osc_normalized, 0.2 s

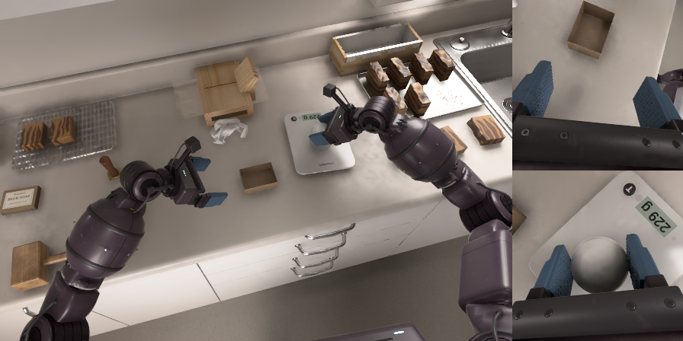R 810 -179 75, 46 54 -70, 77 -64 0, 61. L 701 142 121, 16 -76 -63, -98 -21 0, 94. Camera 276 113 820, 52 -10 -85, -24 -97 -4

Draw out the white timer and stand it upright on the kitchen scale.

[0.000, 0.000, 0.000, 0.000, 0.000, 0.000, -1.00, 0.000, 0.000, 0.000, 0.000, 0.000, 0.000, -1.00]
